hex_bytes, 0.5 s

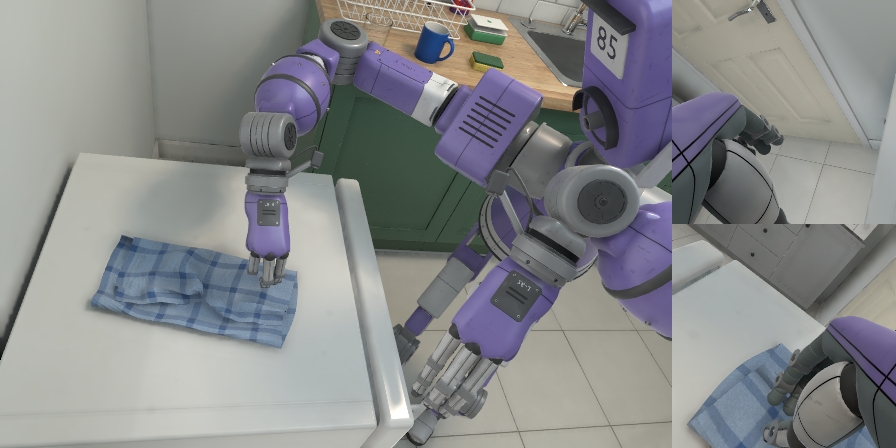R 30 616 464, 1 100 -5, 17 -5 -98, 13, tips 15 33 125, 23 61 126, 6 61 125, -10 40 66. L 234 441 251, 0 100 0, 61 0 79, 96, tips 15 12 123, 21 -106 124, 4 -106 125, -13 -107 122. Camera 1510, 17 71 69, 97 -23 0

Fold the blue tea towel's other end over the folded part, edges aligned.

8707F69008017EA8B0DDD800800800800800800800800800800800800800800800800800800000800800800800800800800800800800800800
